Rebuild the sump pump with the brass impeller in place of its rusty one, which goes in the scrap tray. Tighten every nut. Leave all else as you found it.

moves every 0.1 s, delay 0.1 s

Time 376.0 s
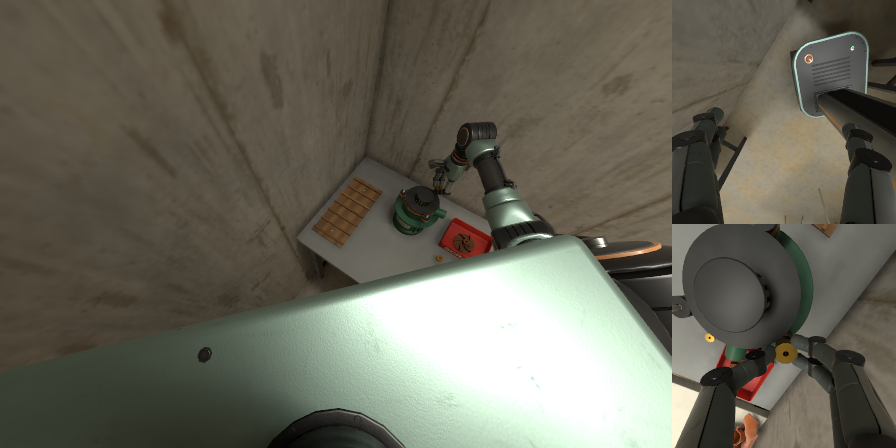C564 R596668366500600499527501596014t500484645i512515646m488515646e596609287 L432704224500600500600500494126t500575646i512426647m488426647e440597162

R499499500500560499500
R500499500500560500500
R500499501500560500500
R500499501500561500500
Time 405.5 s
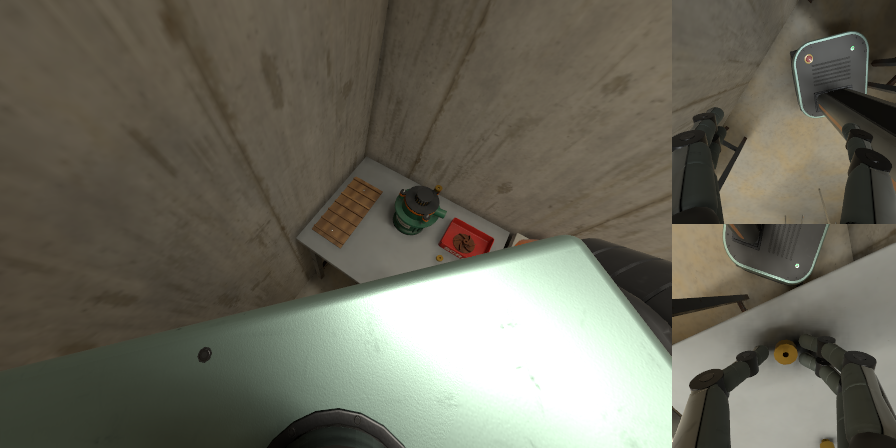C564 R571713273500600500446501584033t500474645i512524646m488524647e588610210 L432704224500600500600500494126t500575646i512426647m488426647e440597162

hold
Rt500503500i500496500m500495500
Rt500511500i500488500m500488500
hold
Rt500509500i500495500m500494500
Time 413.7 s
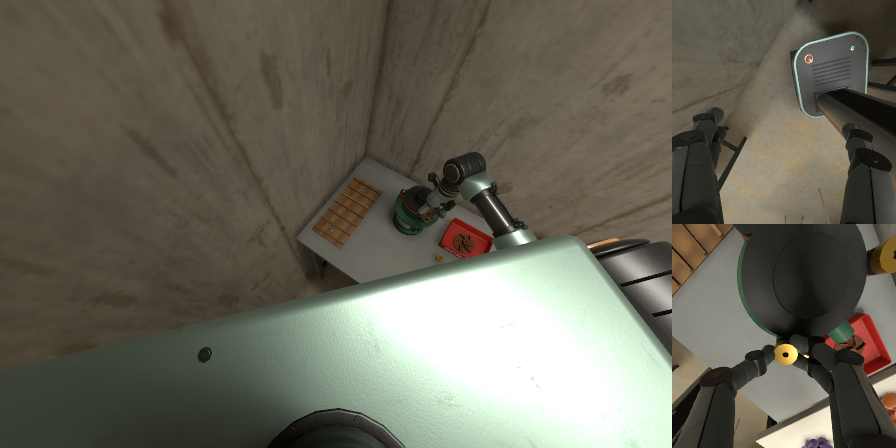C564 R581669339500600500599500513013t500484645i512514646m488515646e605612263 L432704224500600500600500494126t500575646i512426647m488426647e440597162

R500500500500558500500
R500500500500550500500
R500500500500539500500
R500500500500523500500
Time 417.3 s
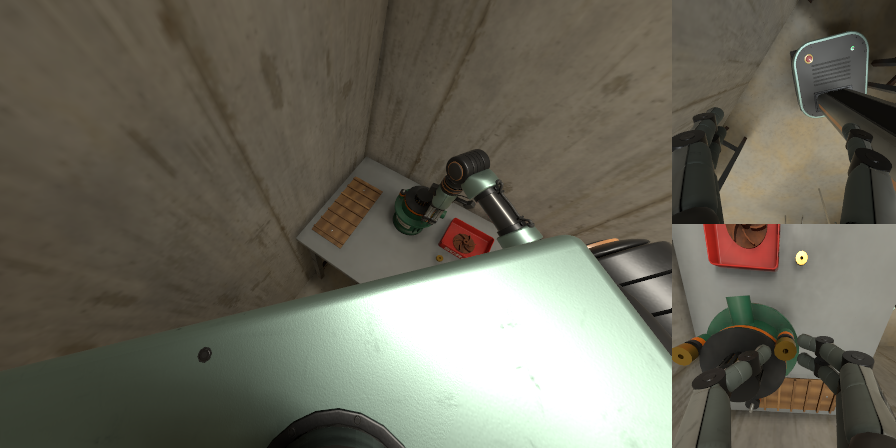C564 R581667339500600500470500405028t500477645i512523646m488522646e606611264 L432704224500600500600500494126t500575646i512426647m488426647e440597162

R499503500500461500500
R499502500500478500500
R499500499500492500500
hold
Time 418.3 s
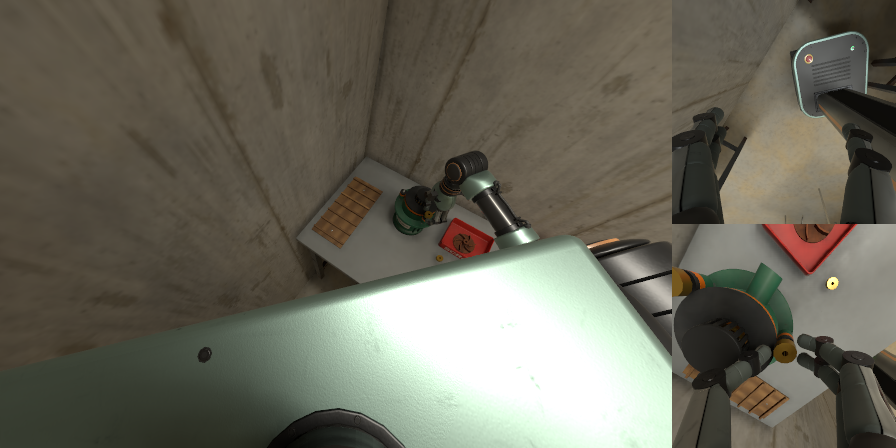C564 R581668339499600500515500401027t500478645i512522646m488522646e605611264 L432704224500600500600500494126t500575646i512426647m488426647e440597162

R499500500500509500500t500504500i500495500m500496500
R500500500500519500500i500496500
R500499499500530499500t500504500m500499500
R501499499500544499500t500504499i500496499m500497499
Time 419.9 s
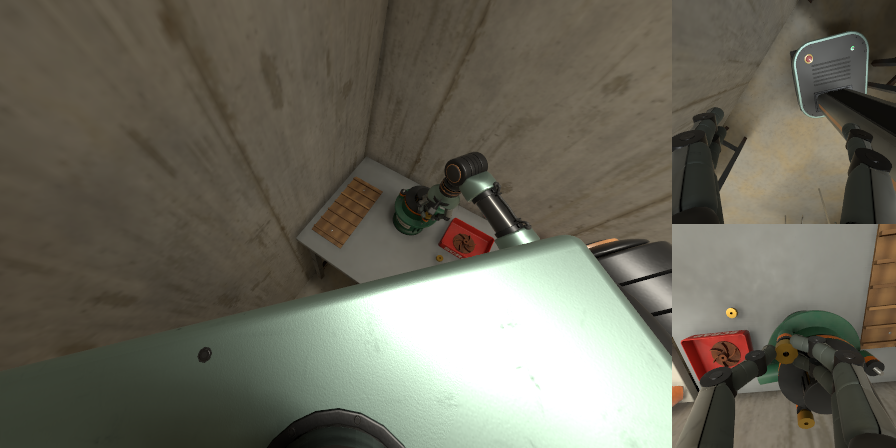C564 R581668338500600500431500572014t500484645i512515646m488516646e606611263 L432704224500600500600500494126t500575646i512426647m488426647e440597162

R499499500500560499500
R499499500500560499500
R500499500500561500500
R500499500500560500500
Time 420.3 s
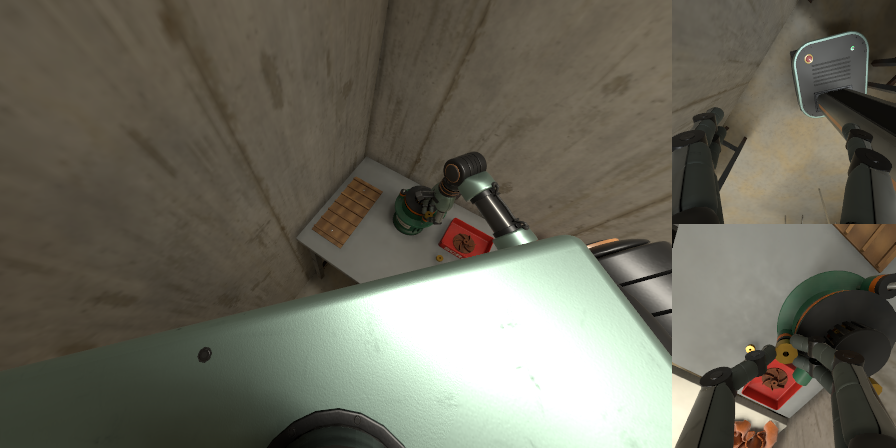C564 R581668338501600500518500598014t500484645i512515646m488516646e605612263 L432704224500600500600500494126t500575646i512426647m488426647e440597162

R500499500500560500500
R500499500500559500500
R500499500500560500500
R500499500500561500500
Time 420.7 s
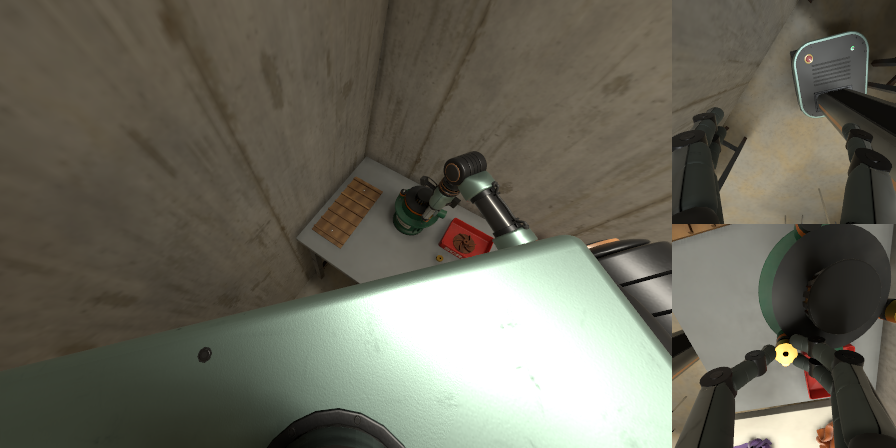C564 R581668339500600499585501553014t500484645i512515646m488516646e605612263 L432704224500600500600500494126t500575646i512426647m488426647e440597162

R500499500500561500500
R500499500500559500500
R500499500500559500500
R500499499500550500500
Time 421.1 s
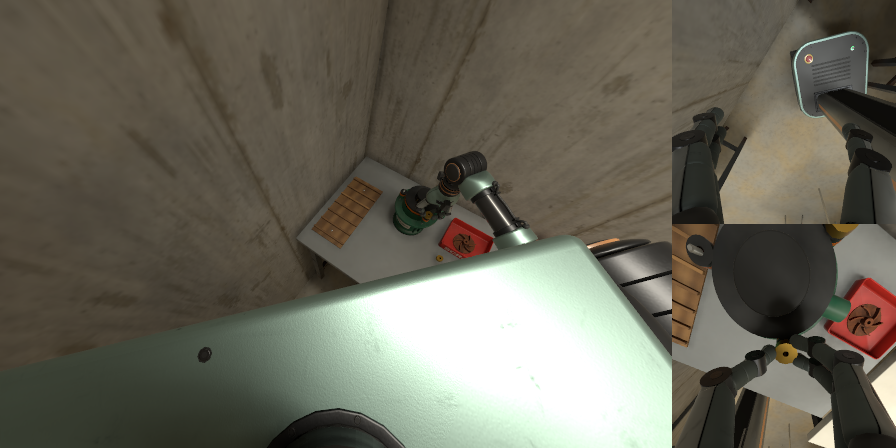C564 R581668339499600500596501472014t500484645i512514646m488516646e605612263 L432704224500600500600500494126t500575646i512426647m488426647e440597162

R500499499500540500500
R500499499500524500500
hold
hold
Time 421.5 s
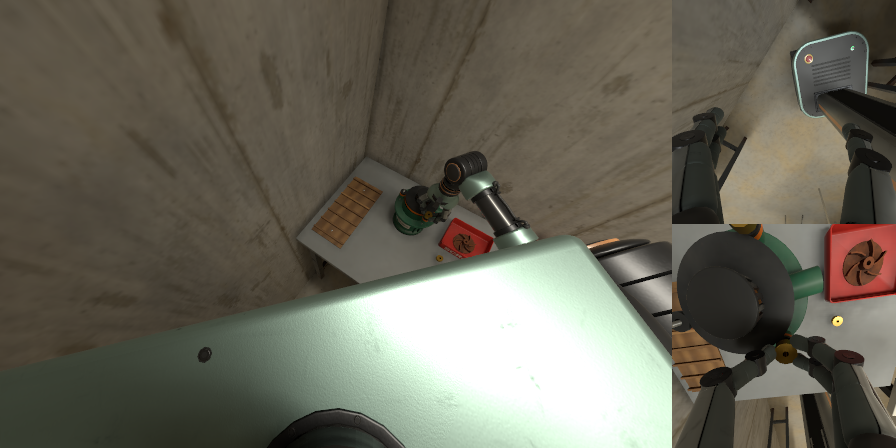C564 R581668339499600500573501432014t500484645i512514646m488516646e605611263 L432704224500600500600500494126t500575646i512426647m488426647e440597162

hold
R499497499500497500500t500508497i500494498m500494498
R499495499500493500500t500501500i500499500m500499500
R499494499500482500500t500499500i500501500m500502500
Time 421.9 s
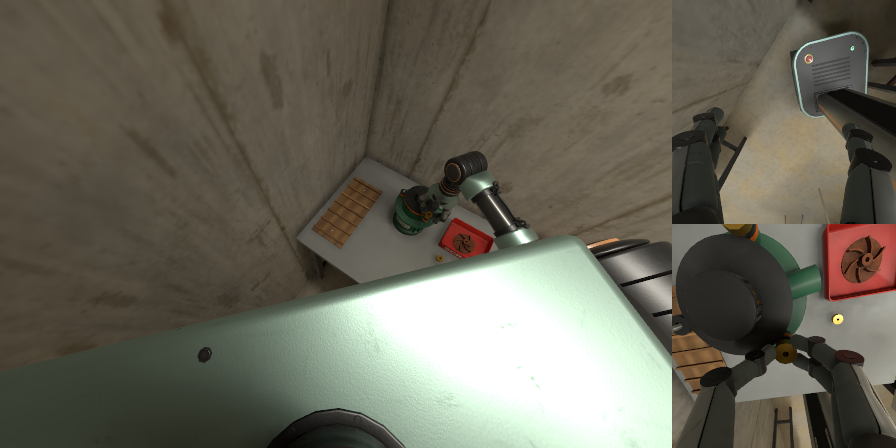C564 R581668339499600500573500432015t500483645i512515646m488516646e605611263 L432704224500600500600500494126t500575646i512426647m488426647e440597162

R499493499500470500500t500498500i500503500m500503500
R499495498500456500500t500497499i500504499m500504499
R499498498500446500500t500497499
R499500498500441500500
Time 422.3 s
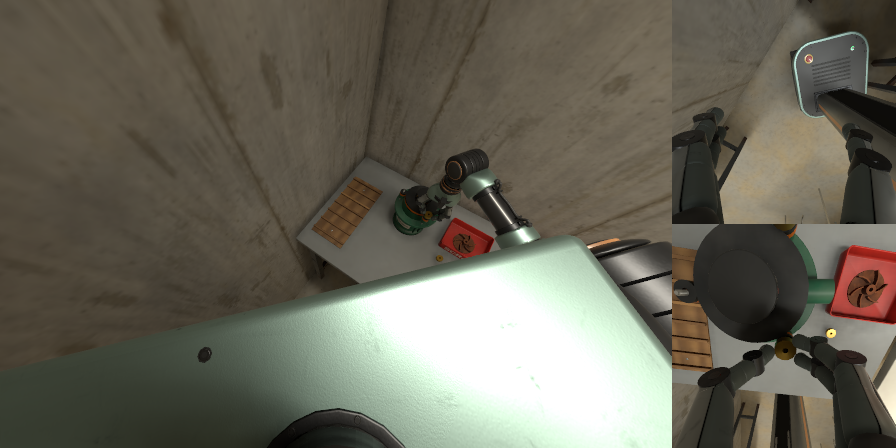C564 R581666339499600500597500474021t500480645i512518646m488519646e606611264 L432704224500600500600500494126t500575646i512426647m488426647e440597162

R500499499500440500500t500498500i500503500m500501500
R500499499500439500500t500498501i500503501m500501501
R500499499500440500500m500501501
R500500499500439500500m500501501
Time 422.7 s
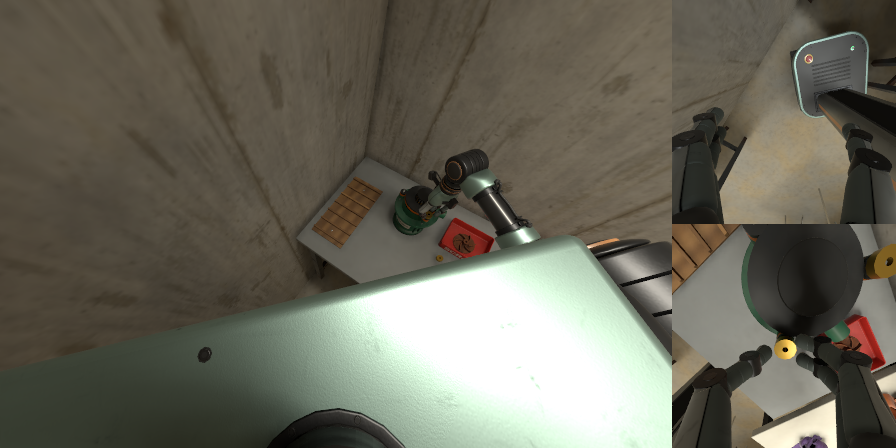C564 R581666338500600499589500546026t500478645i512521646m488521646e606611264 L432704224500600500600500494126t500575646i512426647m488426647e440597162

R500500499500440500500i500501500
R501499499500440500500
R501499499500439500500
R501499500500440500500
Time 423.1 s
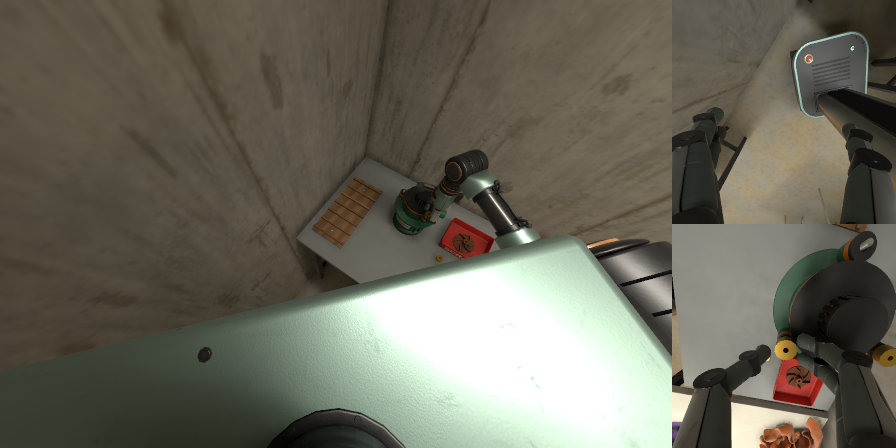C564 R581666338500600500524500597028t500477646i512522647m488522646e606611263 L432704224500600500600500494126t500575646i512426647m488426647e440597162

R500499500500440500500
R500499500500439500500
R500499500500440500500
R500499500500440500500
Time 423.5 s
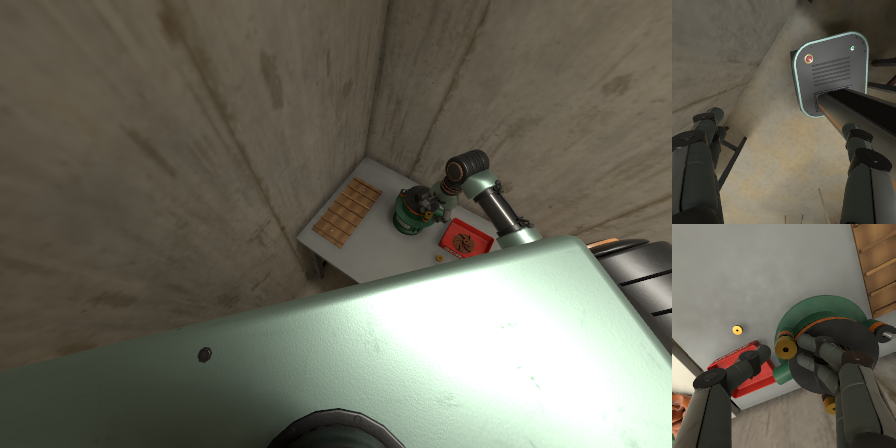C564 R581666338501600500434500575028t500477646i512523647m488522646e607610263 L432704224500600500600500494126t500575646i512426647m488426647e440597162

R500499500500440500500
R500500501500439500500
R500500501500439500500
R499499501500440500500
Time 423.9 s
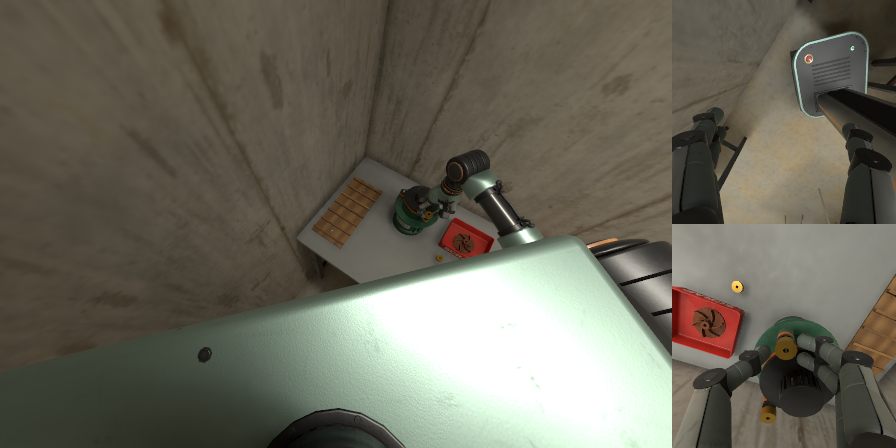C564 R581666339500600500401500512028t500477646i512523647m488522646e607610263 L432704224500600500600500494126t500575646i512426647m488426647e440597162

R499499501500440500500
R499499500500441500500
R499500500500441500500
R499501500500440500500
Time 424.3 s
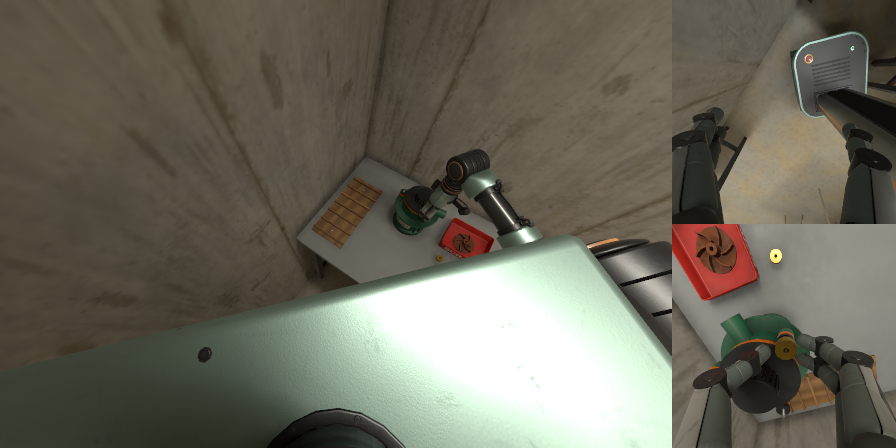C564 R581666339500600500433500426028t500477646i512523647m488522646e607610264 L432704224500600500600500494126t500575646i512426647m488426647e440597162

R499502500500441500500
R498503500500449500500
R498503500500460500500
R499502499500476500500
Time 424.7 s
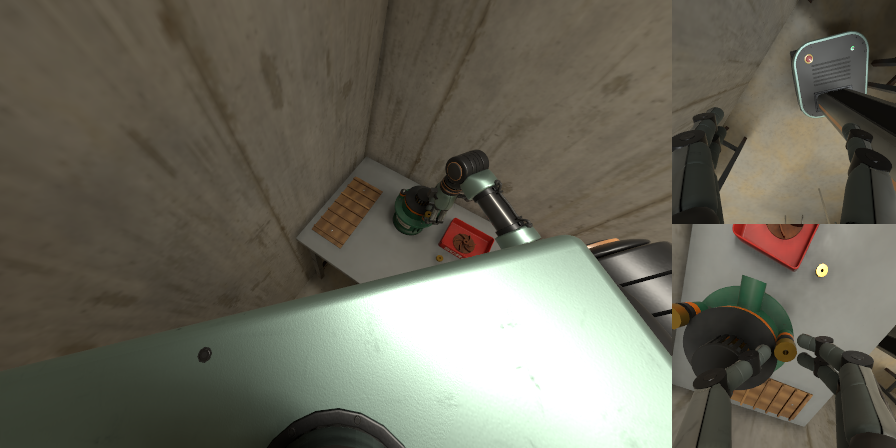C564 R581668339499600500502500400028t500477646i512523647m488522646e605611264 L432704224500600500600500494126t500575646i512426647m488426647e440597162

hold
hold
hold
R500499500500501500500t500505500i500495500m500495500
R500499500500503500500
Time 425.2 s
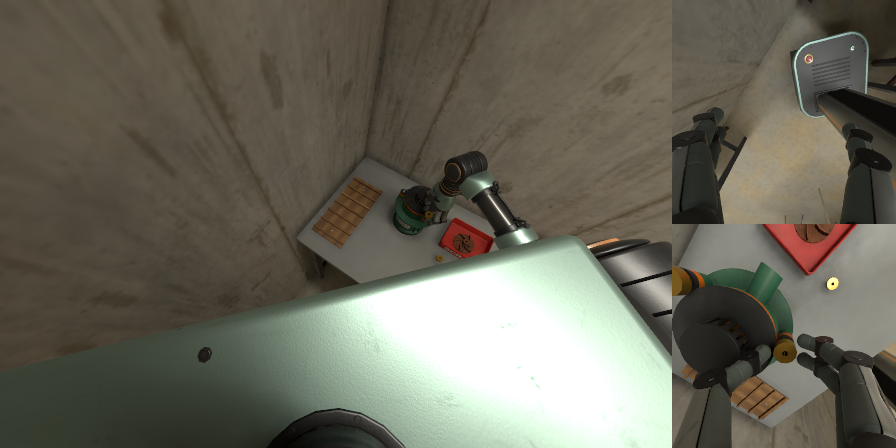C564 R581668339499600500516500401028t500477646i512522647m488522647e605611264 L432704224500600500600500494126t500575646i512426647m488426647e440597162

R500499500500505500500t500505500i500495500m500495500
R500499500500509500500t500505500i500495500m500495500
R500500500500519500500t500503499i500498499m500498499
R500500499500531500500t500507497i500496498m500495498
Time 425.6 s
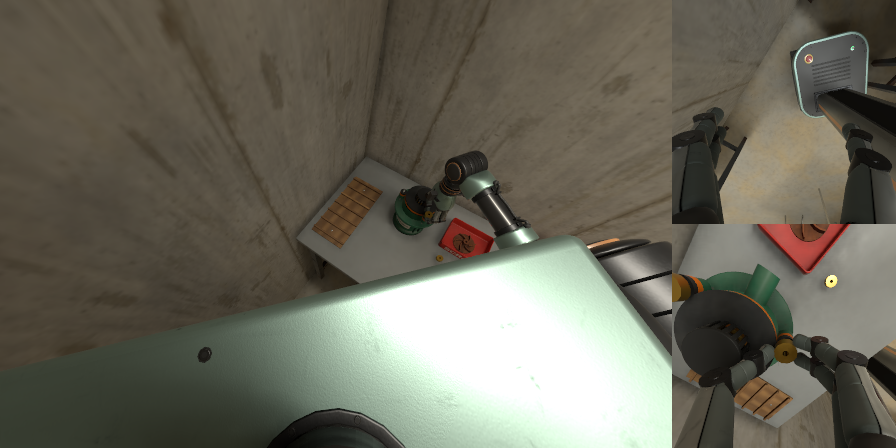C564 R581668339499600500509500400019t500482646i512517647m488518647e605611264 L432704224500600500600500494126t500575646i512426647m488426647e440597162

R500499499500543500500t500510496i500493497m500492497
R500499499500554499500t500511495
R500499499500558499500t500511496i500492498m500491497
R500499499500559500500
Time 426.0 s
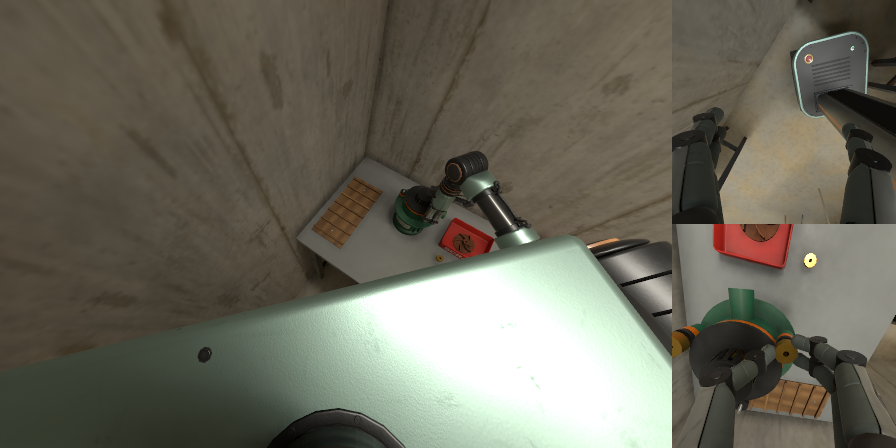C564 R581668339500600500444500417015t500484645i512516646m488517646e605611263 L432704224500600500600500494126t500575646i512426647m488426647e440597162

R500499498501559500500
R500499499500559500500
R500499499500560500500
R499499499500560500500
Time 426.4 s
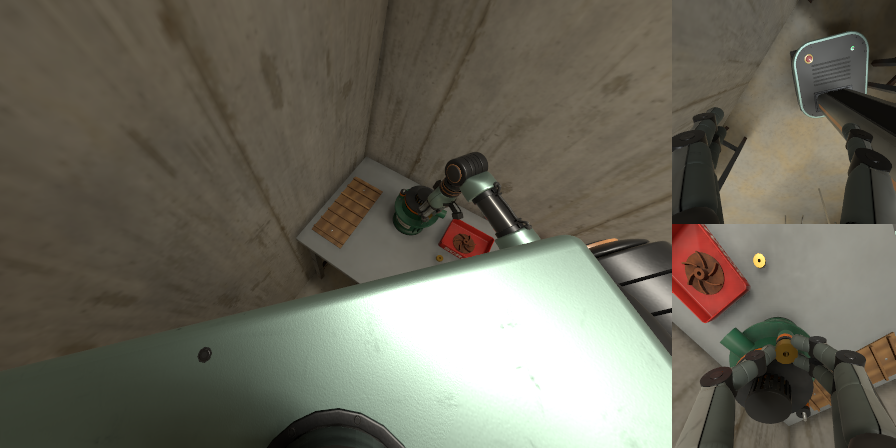C564 R582668339500600500401500485015t500484645i512516646m488516646e606611263 L432704224500600500600500494126t500575646i512426647m488426647e440597162

R499499499500561499500
R499499499500561500500
R499499499500560500500
R499499499500561500500
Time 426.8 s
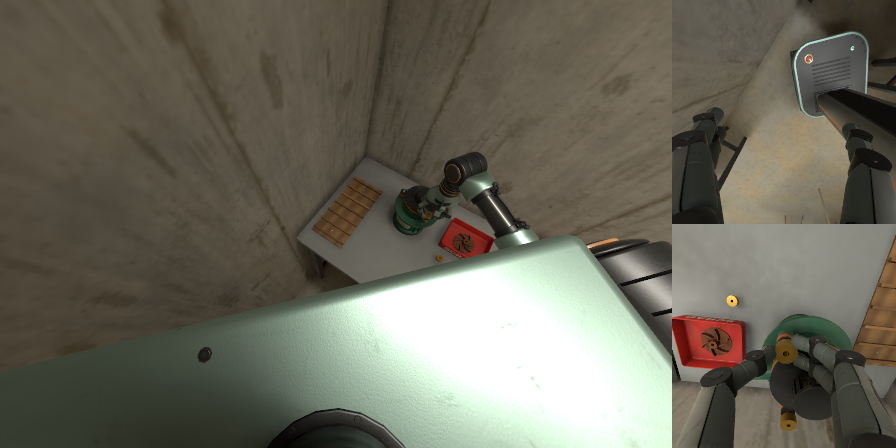C564 R581668338500600500423500564015t500484645i512516646m488516646e606611263 L432704224500600500600500494126t500575646i512426647m488426647e440597162

R499499500500561500500
R499499500500561500500
R499499500500560500500
R499499500500561499500
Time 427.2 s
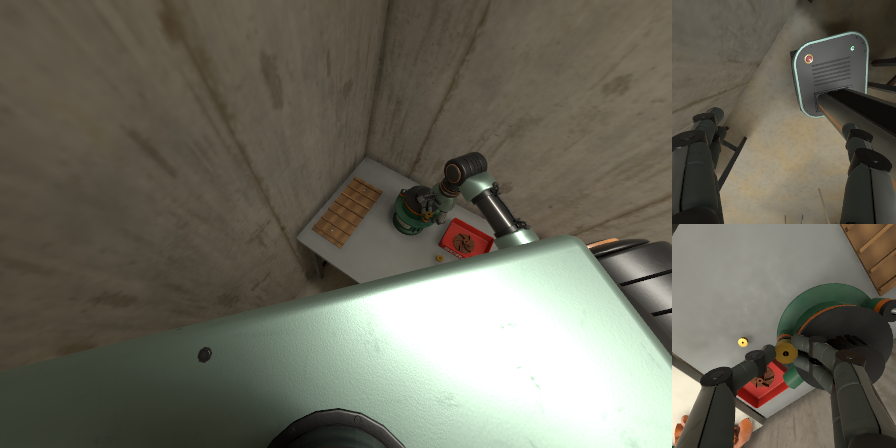C564 R581668338500600500497500600015t500484645i512516646m488516646e605611263 L432704224500600500600500494126t500575646i512426647m488426647e440597162

R499499500500560499500
R499499500500560500500
R500499500500560500500
R500499500500561500500
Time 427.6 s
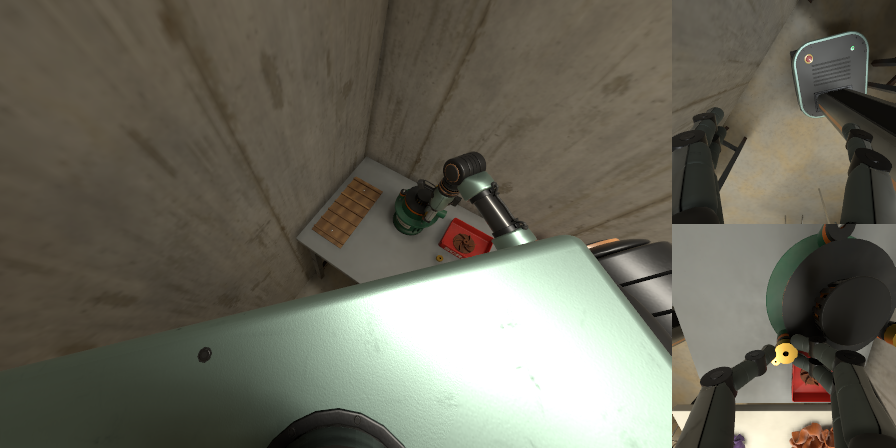C564 R581668338500600499572500569015t500483645i512515646m488516646e605612263 L432704224500600500600500494126t500575646i512426647m488426647e440597162

R500499500500560500500
R500499500500559500500t500513495i500492497m500491497
R500499500500560500500t500511495i500493497m500492497
R500499500500560500500
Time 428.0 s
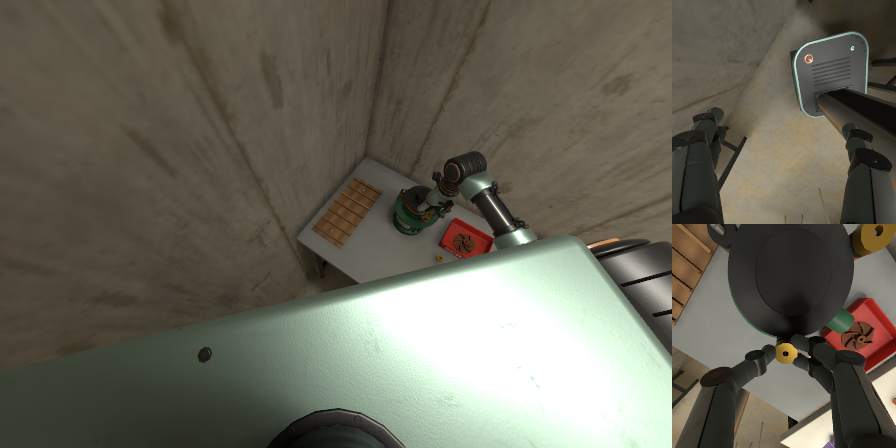C564 R581668339499600499600501492015t500483645i512515646m488516646e605612263 L432704224500600500600500494126t500575646i512426647m488426647e440597162

R500499500500551500500
R500499499500539500500
R500499499500523499500
hold
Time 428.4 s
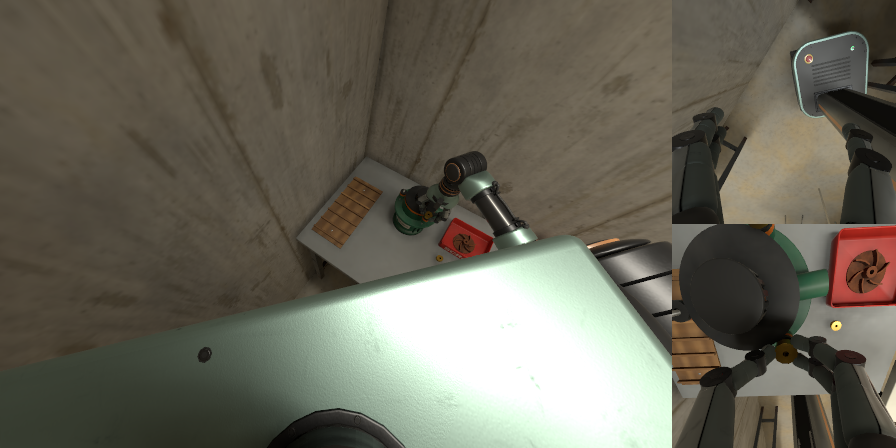C564 R581668339499600500574501433015t500483645i512515646m488516646e605612263 L432704224500600500600500494126t500575646i512426647m488426647e440597162

R500499499500502500500t500512495
Rt500511496i500493498
hold
R500498499500499500500t500508497i500495498m500494498
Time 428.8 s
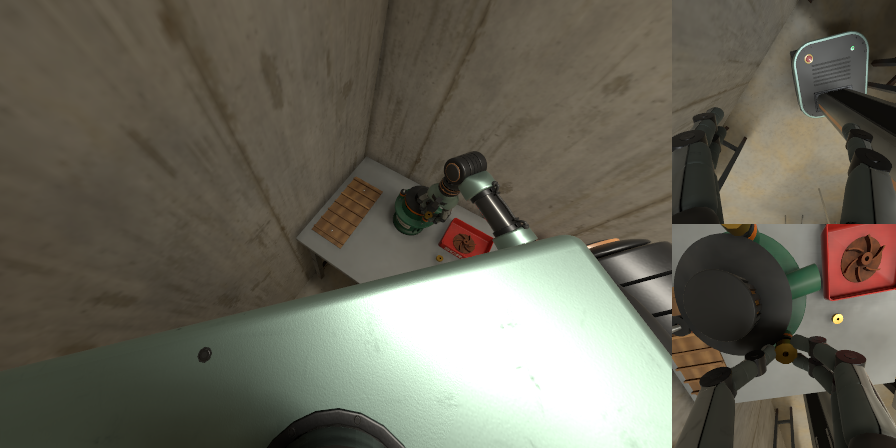C564 R581668339499600500572500430015t500483645i512515646m488516646e605612263 L432704224500600500600500494126t500575646i512426647m488426647e440597162

R499497499500497500500t500503499i500498499m500498499
R499495499500493500500t500499500i500501500m500501500
R499494499500482500500t500498500i500502500m500502500
R499494499500470500500t500497500i500503500m500503500
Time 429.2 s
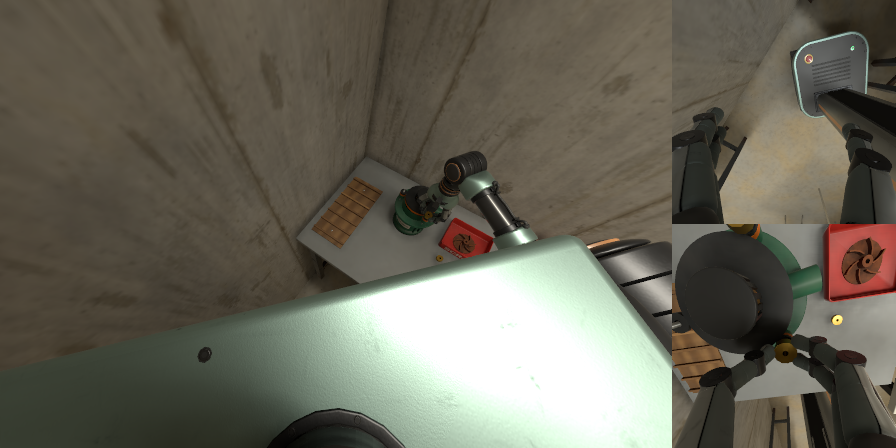C564 R581668339499600499577500436018t500482645i512517646m488517646e605611263 L432704224500600500600500494126t500575646i512426647m488426647e440597162

R499496499500456500500t500497500i500503500m500504500
R499498499500446500500i500503500
R500499499500441500500t500498500i500503500
R500499499500440500500t500498500m500502500
